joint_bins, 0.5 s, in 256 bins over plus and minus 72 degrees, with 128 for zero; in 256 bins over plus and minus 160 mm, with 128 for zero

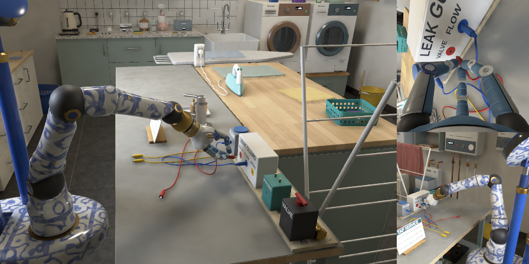R joints 52 27 73 106 -69 30 -124, 649 54 67, 74 6 -67, -67 -4 -74, 7, tips 0 -18 147, 7 0 147, -9 3 148. Torso joints 333. Base. Camera 390 -1007 634, 14 90 -41, 99 -15 2

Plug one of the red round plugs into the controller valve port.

118 117 107 138 83 106 178 0 128 128 128 128 128 128 128 128 128 128 128 128 128
